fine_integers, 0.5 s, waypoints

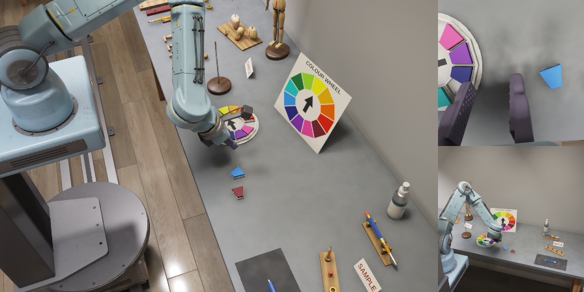R 491 -209 720, 50 0 -86, 1 -100 0, 39. Camera 271 -939 1576, 16 64 -75, 95 -32 -7
49070,-20917,72008,-30299,-88,-8179,3888

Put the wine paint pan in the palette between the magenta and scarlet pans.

46564,-32165,70329,-30430,840,-8203,3887
